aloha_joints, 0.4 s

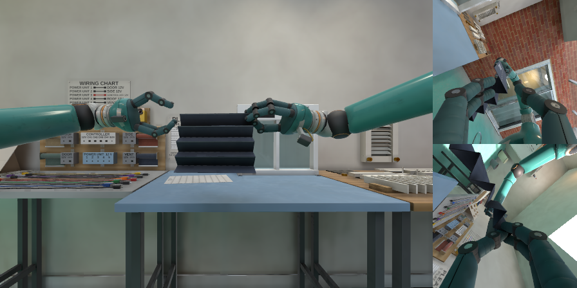R joints 108 66 -92 72 23 69 20, 598 -86 1051, -7 99 8, -77 -10 63, 0, tips 0 -3 143, 12 2 145, -12 3 144. L joints 80 51 -22 62 -37 77 -96, 628 126 1061, -1 -100 3, -39 3 92, 32, tips 0 25 146, 12 -24 147, -12 -24 146. Torso joints 385. Base. Head 0 0. Camera 186 0 982, 100 0 0, 0 -100 0
[1.399, 0.887, -0.383, 1.089, -0.639, 1.342, -1.674, 0.25, 0.000, 0.025, 0.146, 0.012, -0.024, 0.147, -0.012, -0.024, 0.146, 1.887, 1.154, -1.602, 1.254, 0.403, 1.199, 0.355, 0.00, 0.000, -0.003, 0.143, 0.012, 0.002, 0.145, -0.012, 0.003, 0.144, 0.385, 0.000, 0.000, 0.000, -0.001, 0.001]

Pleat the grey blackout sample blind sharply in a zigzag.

[1.405, 0.769, -0.386, 0.929, -0.497, 1.381, -1.481, 0.17, 0.000, 0.020, 0.146, 0.012, -0.019, 0.147, -0.012, -0.020, 0.146, 1.887, 1.155, -1.602, 1.256, 0.403, 1.198, 0.355, 0.00, 0.000, 0.015, 0.133, 0.012, -0.016, 0.135, -0.012, -0.010, 0.138, 0.385, 0.000, 0.000, 0.000, -0.002, 0.001]
